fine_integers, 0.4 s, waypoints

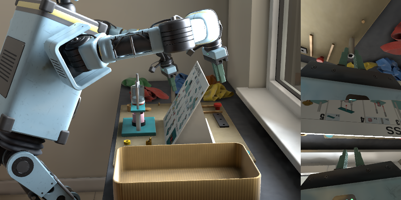R 556 -357 264, 25 -7 -97, 25 97 0, 21. L 685 148 100, 25 -6 -97, 25 97 1, 18. Base. Camera -489 -1592 654, 49 82 -28, 85 -52 -3
55586,-35725,26422,3663,28559,-551,2085,68480,14790,9992,3682,28596,-365,1763,0,0,0

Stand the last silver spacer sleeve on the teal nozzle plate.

55489,-35747,26396,3663,28560,-551,2085,64625,12030,16138,5374,28397,-631,779,-6,-4,1
